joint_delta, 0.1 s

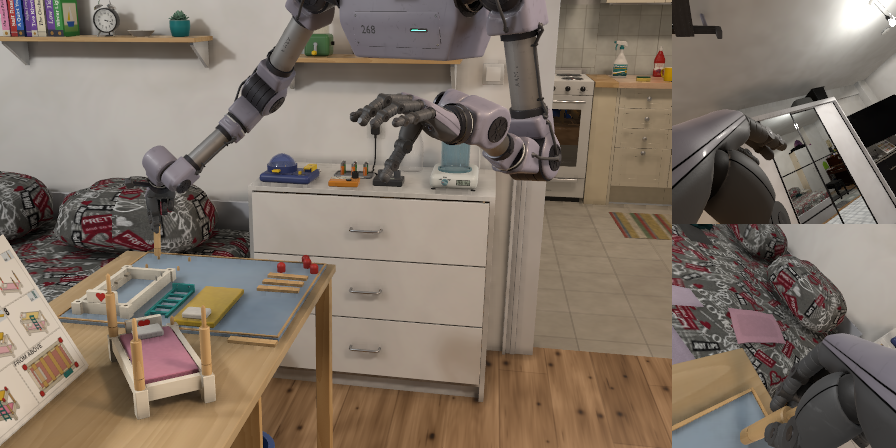R joints -17 42 60 13 -64 120, 152 -726 102, 0 0 -100, -55 -84 0, 10, tips 15 32 125, 21 57 125, 5 58 126, -12 42 57, -27 39 53. L joints -17 7 136 22 -26 -4, 476 232 478, 80 -27 -54, -56 -1 -83, 96, tips 15 12 123, 26 -105 124, 5 -106 125, -16 -106 122, -40 -102 103. Torso joints 659. Base. Camera 1362 860 679, -75 -60 -28, -62 78 0

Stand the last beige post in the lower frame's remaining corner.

R448513600493471510490t501514495i500495498m500491496r500501499l500501498 L500501500499500502500 B500500500
